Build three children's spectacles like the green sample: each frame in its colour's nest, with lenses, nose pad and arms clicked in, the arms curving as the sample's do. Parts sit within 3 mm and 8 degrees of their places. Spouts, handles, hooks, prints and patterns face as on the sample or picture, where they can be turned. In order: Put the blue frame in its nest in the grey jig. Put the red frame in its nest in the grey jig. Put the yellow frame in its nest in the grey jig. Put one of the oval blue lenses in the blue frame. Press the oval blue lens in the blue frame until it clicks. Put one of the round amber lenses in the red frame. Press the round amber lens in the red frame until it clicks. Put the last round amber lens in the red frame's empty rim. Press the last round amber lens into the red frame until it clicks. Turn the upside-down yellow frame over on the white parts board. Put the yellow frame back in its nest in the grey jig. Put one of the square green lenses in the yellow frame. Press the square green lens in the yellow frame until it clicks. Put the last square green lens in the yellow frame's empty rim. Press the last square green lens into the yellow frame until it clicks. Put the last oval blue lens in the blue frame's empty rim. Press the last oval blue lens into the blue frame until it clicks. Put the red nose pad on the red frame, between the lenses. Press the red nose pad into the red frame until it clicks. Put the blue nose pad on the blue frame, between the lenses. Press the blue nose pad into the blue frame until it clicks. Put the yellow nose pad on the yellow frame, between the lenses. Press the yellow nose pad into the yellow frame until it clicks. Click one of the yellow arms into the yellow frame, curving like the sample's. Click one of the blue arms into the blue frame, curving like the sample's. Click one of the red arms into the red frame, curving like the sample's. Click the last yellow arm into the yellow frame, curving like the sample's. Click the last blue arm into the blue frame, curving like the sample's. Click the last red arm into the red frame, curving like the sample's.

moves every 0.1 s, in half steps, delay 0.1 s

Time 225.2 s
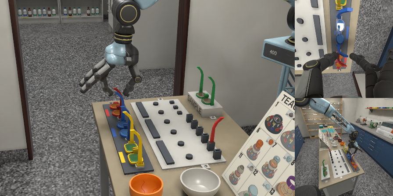C524 R475617541491600498403490476034t500470676i530625657m500528678r470624657e576486571

R542466480
R574478468
R596492458500500502500
R604498454
R606504456
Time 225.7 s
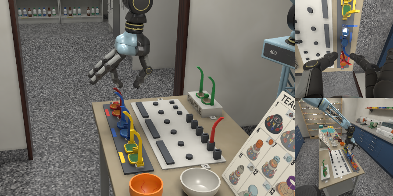C524 R491611534490599497403489477034t500470676i530625657m500528678r470624657e589474568

R606504456500500500500
R606504456
R606504454500500500500
R606504454500500500500
R606504454500500500500
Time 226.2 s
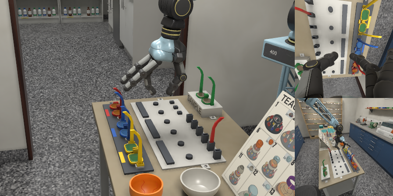C524 R519612522488599497404488477034t500470676i530625657m500528678r470624657e605465563

R606502456500500502500
R606504456
R608504454500498500500
R604504454
R596510460500500500500
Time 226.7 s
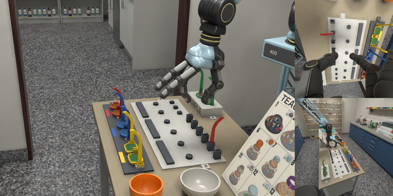C524 R544613511487599497404486476034t500470676i530625657m500528678r470624657e618460560

R582516466
R554526476500500500500
R526536486
R496550492
R476560492t500501500m500499500
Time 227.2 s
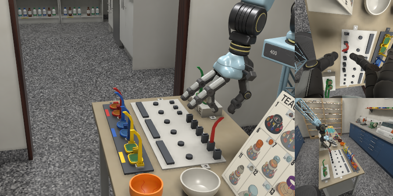C524 R562619504486599497404486476034t500470676i530625657m500528678r470624657e625461553

R470562492t500504500m500496500
R476556496
R484540498t500504500m500496500
R490526498m500496499
R494514500t500514495i500495504m500479492r500496504
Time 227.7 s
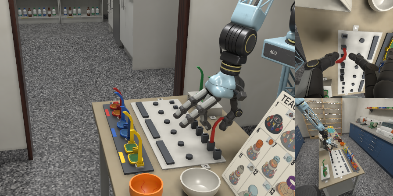C524 R556633502487599497404486476026t500474676i530625657m500524678r470624657e616469546

Rt500502500i500501500m500498500r500501500
Rt500509498i500498502m500489497r500498502
R502500500t500495502i500503498m500509504r500501499
Rt500496502m500507503r500501499
Rm500509503r500504496
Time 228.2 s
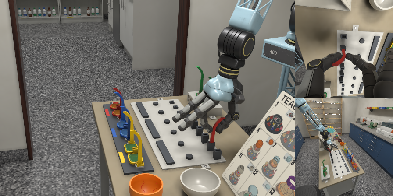C524 R556634502486599497404486476010t500481674i530624658m500515676r470621660e615470545

Rm500503501
hold
Rr500504496
Rr500503497
hold
R500500498500500502500
R500502498498500504500
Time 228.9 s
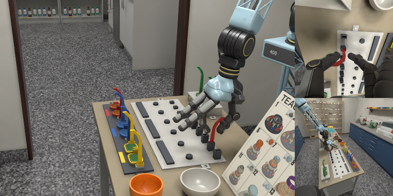C524 R556634502486599497404486476022t500477676i530624658m500522678r470621660e615470545

R500506498r500503497
R498506500500500502500t500502500m500498500r500504496
R498506498500500502500t500505500m500494500
hold
Rt500505500m500494500
